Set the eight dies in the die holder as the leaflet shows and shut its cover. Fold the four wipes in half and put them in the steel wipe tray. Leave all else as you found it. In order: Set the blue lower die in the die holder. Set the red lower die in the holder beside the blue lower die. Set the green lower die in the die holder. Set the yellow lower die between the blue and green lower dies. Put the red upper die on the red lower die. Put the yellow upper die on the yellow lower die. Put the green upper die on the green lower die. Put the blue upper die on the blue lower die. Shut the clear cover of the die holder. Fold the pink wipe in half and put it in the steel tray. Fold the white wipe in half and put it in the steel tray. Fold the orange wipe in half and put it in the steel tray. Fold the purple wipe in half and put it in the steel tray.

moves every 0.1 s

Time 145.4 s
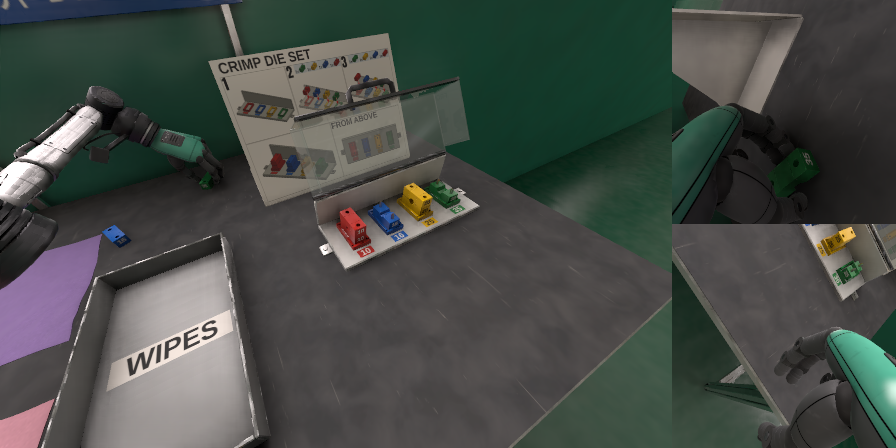C546 R605557271525596490429526565047t515516624i524578626m506578625r490540566l478539559e620523182 L406580375499597525400500499035t515479624i523429626m506428625r490460566l478461559e399539286 E512528

Lt500496500i500505500m500505500
Lt500496500i500505500m500505500
Lt500496500i500505500m500505500
Lt500495500i500506500m500505500
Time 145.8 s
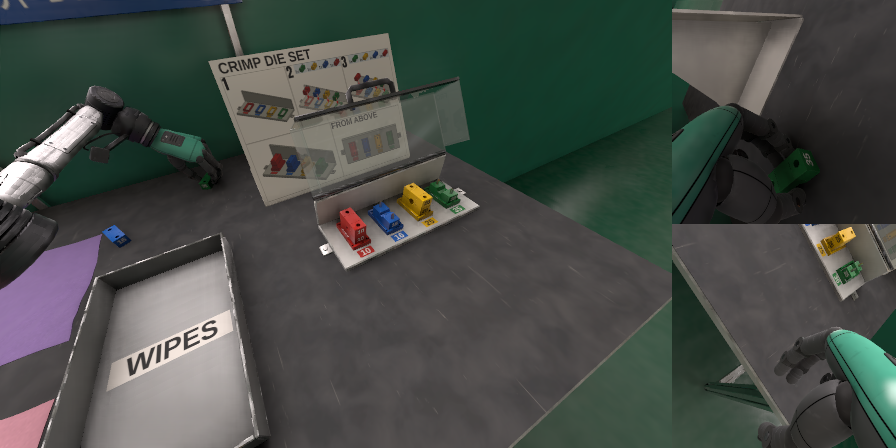C546 R605557271525596490429526565047t515516624i524578626m506578625r490540566l478539559e620523182 L406580375499597525400500499025t515474625i523434626m506434626r490460566l478461559e399539286 E512528

Lt500495500i500500499m500501500
Lt500495500i500499500m500499500
Lt500493498i500505498m500504498
Lt502479493i499514497m499513495r500500498l501500498
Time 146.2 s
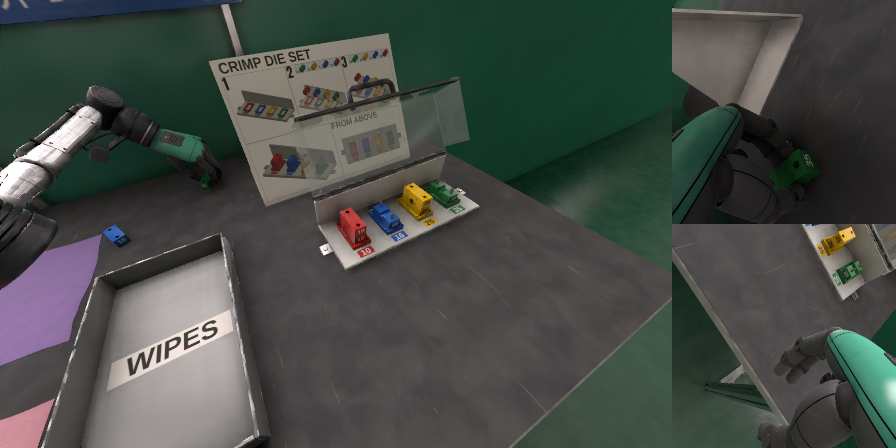C546 R605557271525596490429526565047t515516624i524578626m506578625r490540566l478539559e620523182 L406580375499597525400500499021t515471624i524435625m506435625r490460566l478461559e399539286 E512528

Lt504467485i497520493m499519491r500500497
Lt505464483i497520493m499520491l501500497
Lt505463482i497520492r500500497
Lt504464483r500500497l501500498
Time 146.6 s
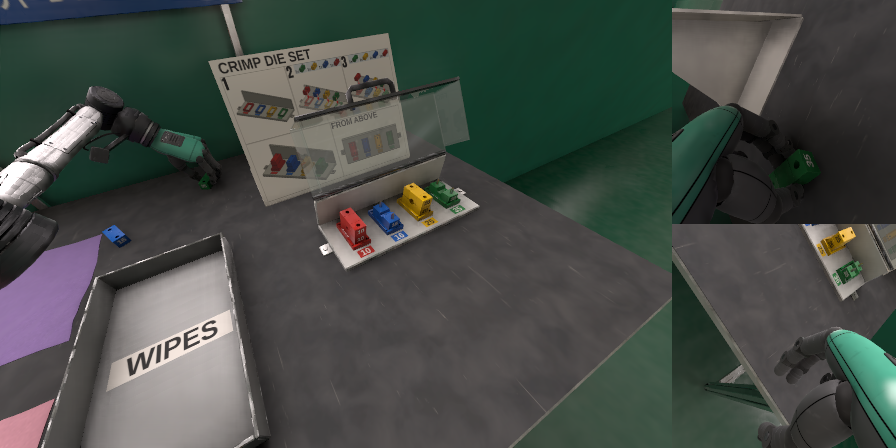C546 R605557271525596490429526565047t515516624i524578626m506578625r490540566l478539559e620523182 L406580375499597525400500499018t515469624i525437625m507437625r490460562l479460556e399539286 E512528

Ll500500498
Lr500500497l500500498
L500493500
L500481500t505464483r500499497l500499498
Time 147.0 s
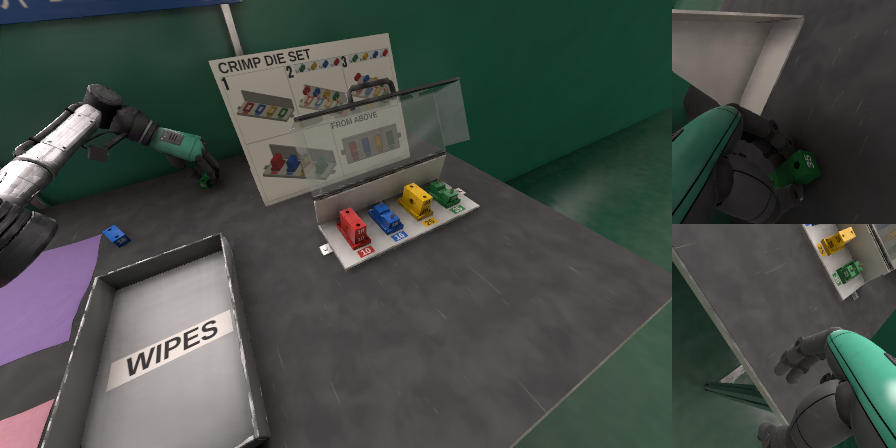C546 R605557271525596490429526565047t515516624i524578626m506578625r490540566l478539559e620523182 L406578375499597525400500499018t515469624i525437625m507436625r490460559l479460554e399538286 E512528

L505474493501501500500
L511476481501502500500e473496479
L516483469500503500500r500499498l500499498e466501469
L521489461500504499500e466501466
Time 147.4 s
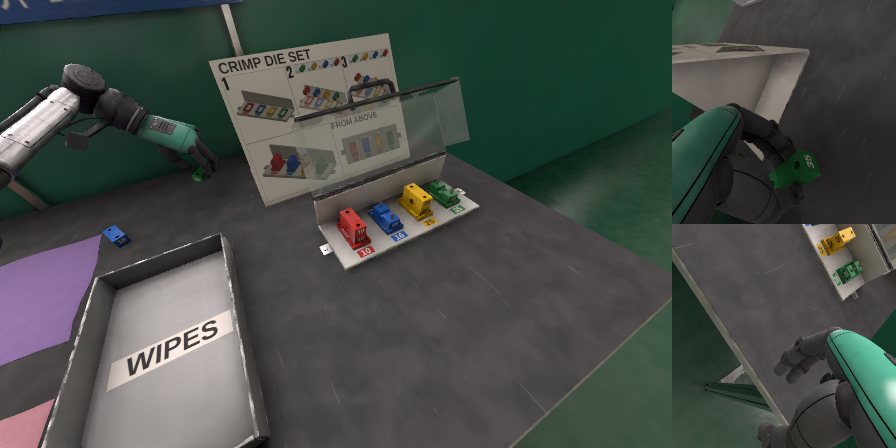C546 R605557271525596490429526565047t515516624i524578626m506578625r490540566l478539559e620523182 L411570366500596526400499502018t515469624i525437625m507436625r490459557l478459552e391537278 E512528

L524492458500505499500
L525493457499505499500i496520492r500498499
L525493457499505499500
L524493457499505499500
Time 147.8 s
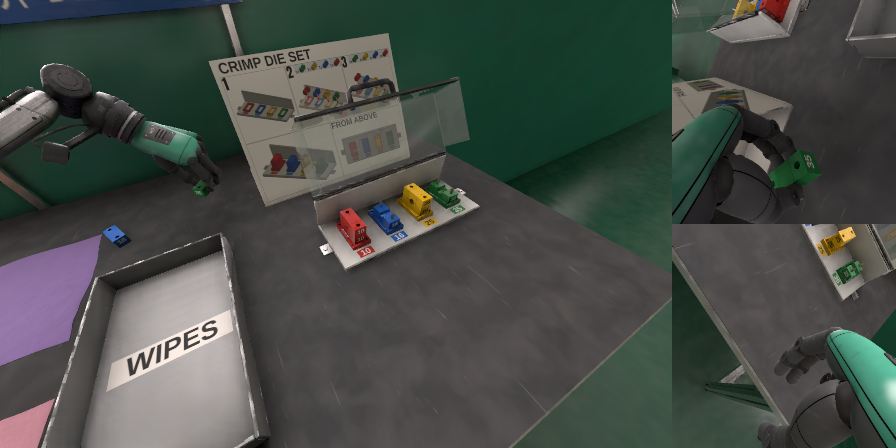C546 R605558271525596490429526565047t515516624i524578626m506578625r490540566l478539559e620523182 L420568350501596526400499508018t515470624i525437625m507436625r490457556l478459551e380536264 E512528

L524493457499505499500
L524493458500505500500
L528494461500505500500
L533494465499505499500t506464483
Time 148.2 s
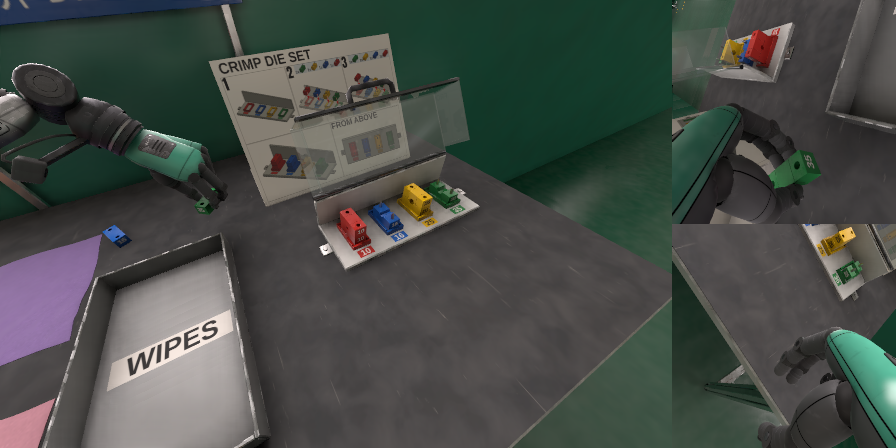C546 R605557271525596490429526565047t515516624i524578626m506578625r490540566l478539559e620523182 L433565331503596526401499516018t515470624i525437625m507436625r490457556l478459551e374533253 E512528

L537496469499505499500
L538496472500504499500
L539496472500504499500
L539496472500504499500
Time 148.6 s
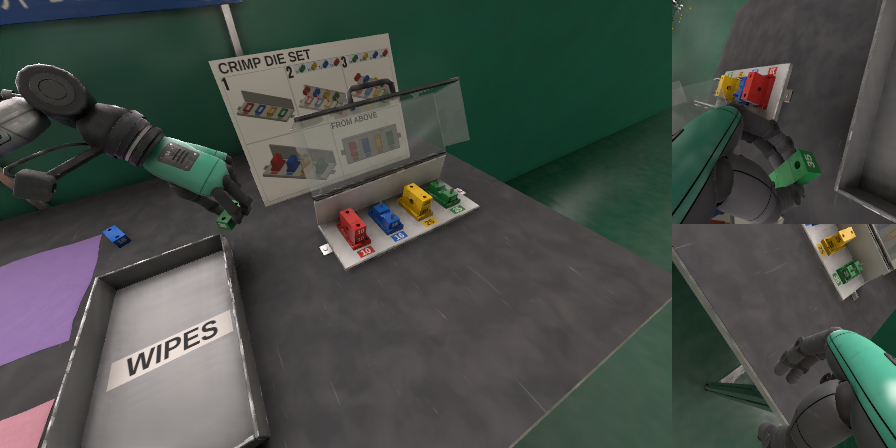C546 R605557271525596490429526565047t515516624i524578626m506578625r490540566l478539559e620523182 L449564319505597526402499522018t516470624i525437625m507437625r490457556l478459551e374533251 E512528

L540496472499505500500
L540496473499505500500
L542497478
L545498485500500499500e511506525
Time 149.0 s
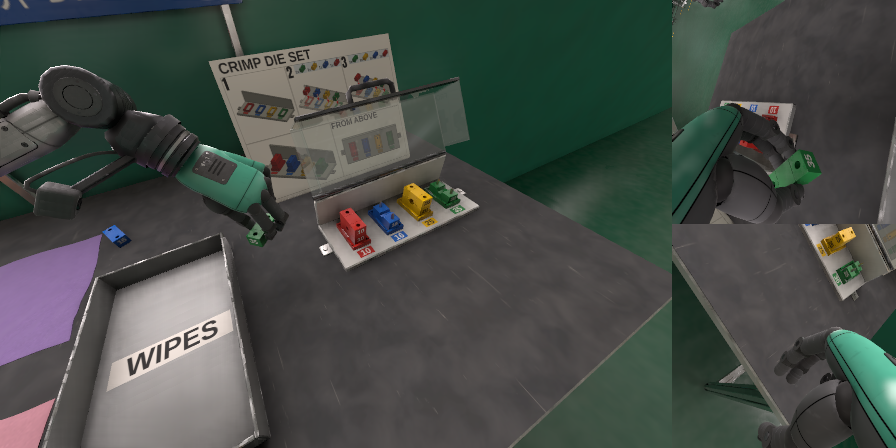C546 R605557271525596490429526565047t515516624i524578626m506578625r490540566l478539559e620523182 L466563309506597525404499527018t516470624i525437625m507437625r490457556l478459551e376534257 E512528

L547499490500499499500e516505531
L548500493500498499500
L549499495500497500500
L548500496501496500500
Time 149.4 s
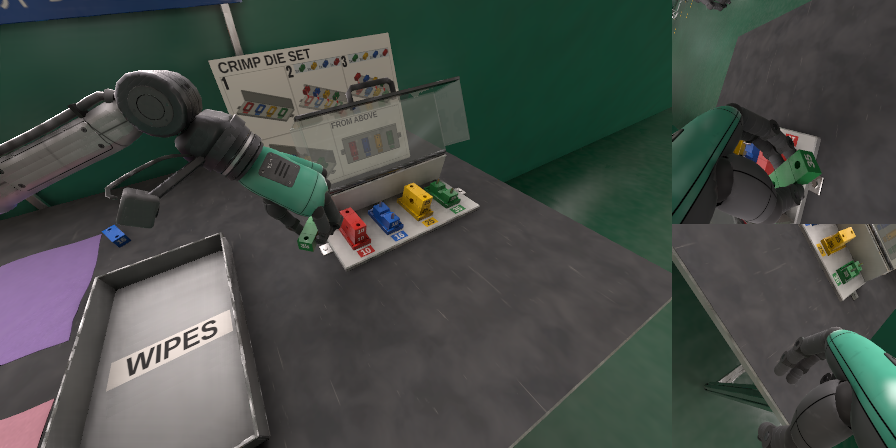C546 R605557271525596490429526565047t515516624i524578626m506578625r490540566l478539559e620523182 L487563307505597525403499523018t516470624i525437625m507437625r490457556l478459551e385537272 E512528

L547499503501492499500t506463482i495521492
L546500511500487499500
L545499517500484499500
L545500520501484500500e540495528
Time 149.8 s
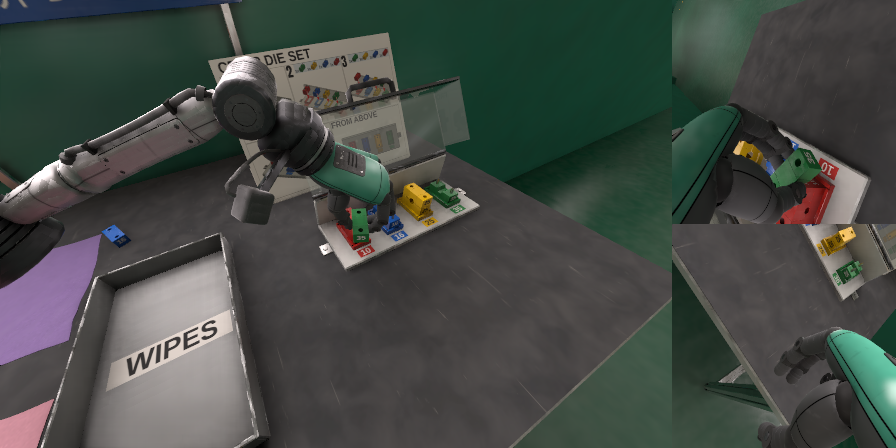C546 R605557271525596490429526565047t515516624i524578626m506578625r490540566l478539559e620523182 L506564312501597525400499505018t518470624i524436626m507438625r490457556l478459551e400539286 E512528

L544500520501483500500
L544499520501483499500
L544499521501483499500t502464483i497523491m498517492
L544499522501484500500
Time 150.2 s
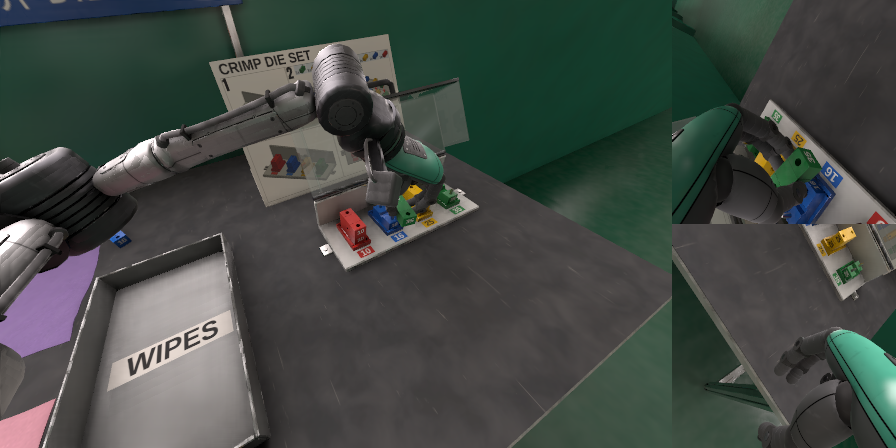C546 R605558271525596490429526565047t515516624i524578626m506578625r490540566l478539559e620523182 L522564319495597525401499484018t519470624i524436626m507438625r490457556l478459551e419537296 E512528

L544498522501484500500
L544499522501484500500
L543499523501486499500e548491505
L541502525501489499500t501464483
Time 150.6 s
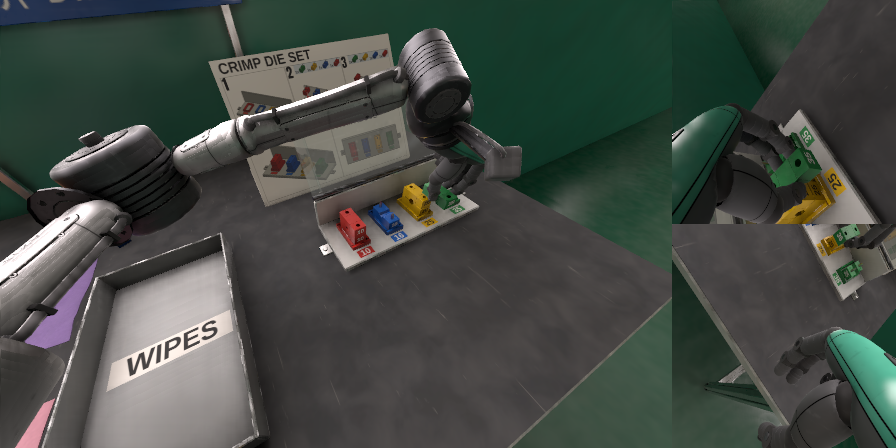C546 R605557271525596490429526565047t515516624i524578626m506578625r490540566l478539559e620523182 L543564329490597523408499461018t518470624i525437626m505438625r490457556l478459551e440533300 E512528

L535503530501491499500
L525504533501494499500
L512505532501496499500
L500507527
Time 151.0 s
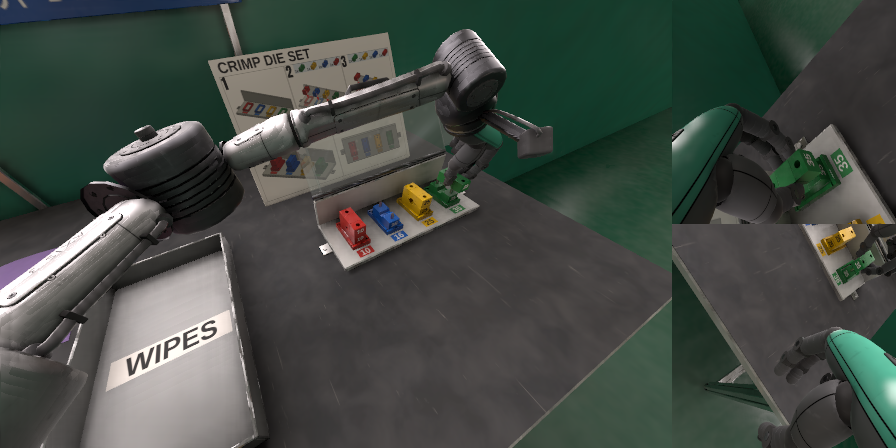C546 R605557271525596490429526565047t515516624i524578626m506578625r490540566l478539559e620523182 L552566342488597522411500454018t516470624i525437626m505438625r490457556l478459551e455533299 E512528

L495506519
L496503509
hold
hold
hold
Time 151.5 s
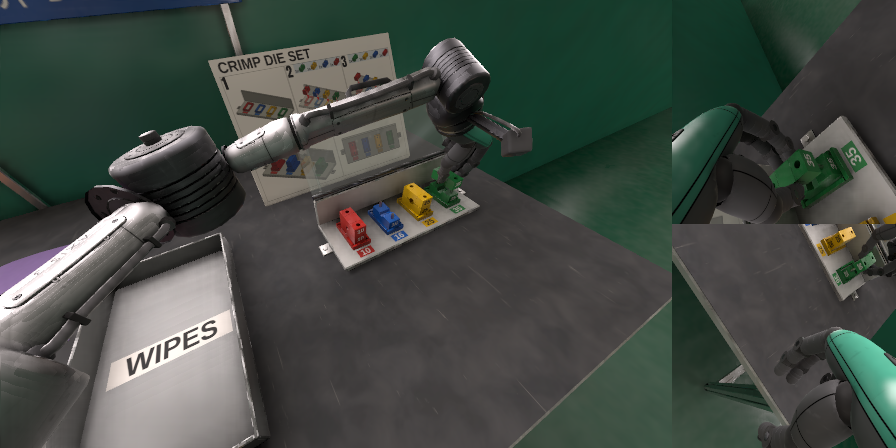C546 R605557271525596490429526565047t515516624i524578626m506578625r490540566l478539559e620523182 L551567345489597523411500454018t516470624i525437626m505438625r490457556l478459551e455534299 E512528

L499499500
hold
L499499499
L499499499
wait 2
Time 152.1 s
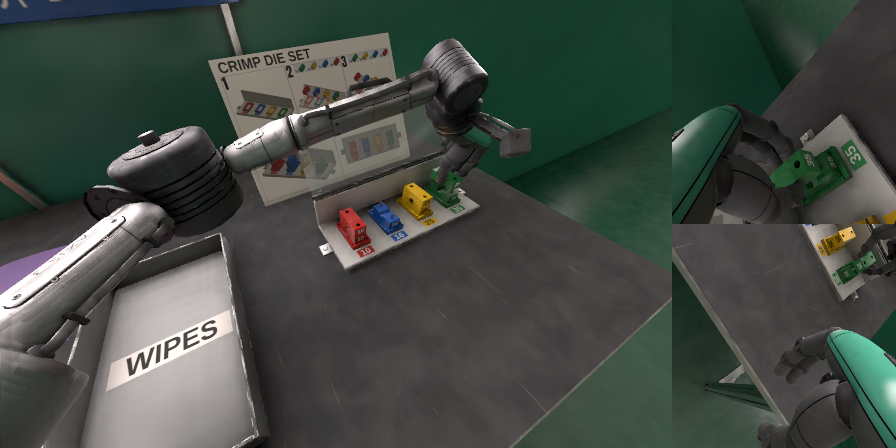C546 R605557271525596490429526565047t515516624i524578626m506578625r490540566l478539559e620523182 L550567345489597523411500454018t516470624i525437626m505438625r490457556l478459551e454534299 E512528

L500498499500501500500
L500498499500502499500
L500498499500502499500
L500498499500502499500
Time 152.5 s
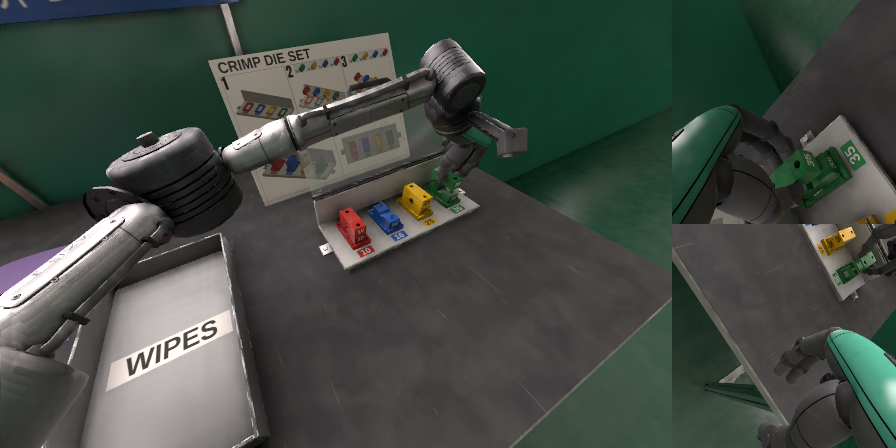C546 R605557271525596490429526565047t515516624i524578626m506578625r490540566l478539559e620523182 L551567345490597523410501456018t516470624i525437626m505438625r490457556l478459551e454534299 E512528

L501498499
Lt502464483
hold
hold
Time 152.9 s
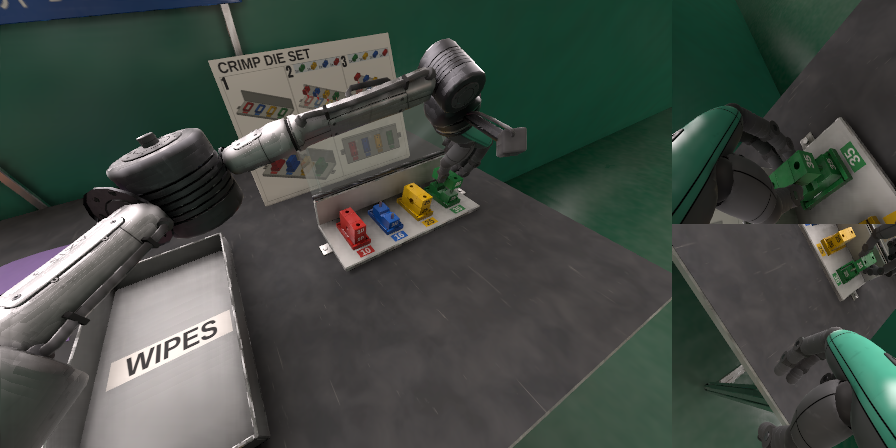C546 R605557271525596490429526565047t515516624i524578626m506578625r490540566l478539559e620523182 L551567345491597523410502457018t514470624i525438626m505437625r490457556l478459551e454534299 E512528

L500500499500501499500
L500501499501501498500
L500502499501501498500
L500502499
